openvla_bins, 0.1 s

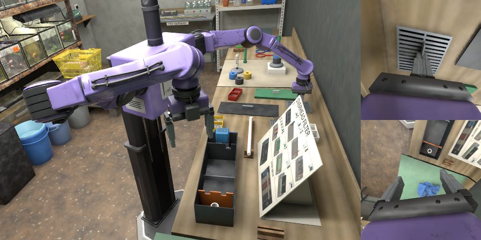R 29 45 701, 10 84 53, 96 -22 17, 94. L 663 -92 1460, 10 84 53, -96 -5 26, 3. Base. Camera 791, -10 -84 -53

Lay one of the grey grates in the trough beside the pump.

128 128 128 128 128 128 255 127 123 124 128 128 128 0 128 128 128
